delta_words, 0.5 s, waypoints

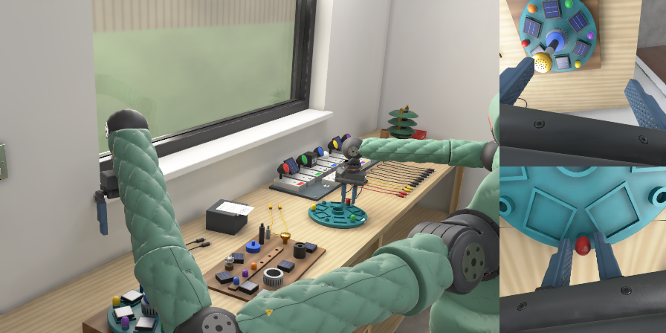R 411 764 1934, 0 100 -1, -92 0 40, 27. L -242 495 1075, 0 100 0, -81 0 -59, 110. Base. Camera 804, 1 31 95, 100 -4 0

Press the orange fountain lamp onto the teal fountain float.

R left 13 up 41 near 19 tipaway 0 L right 0 tipaway 0
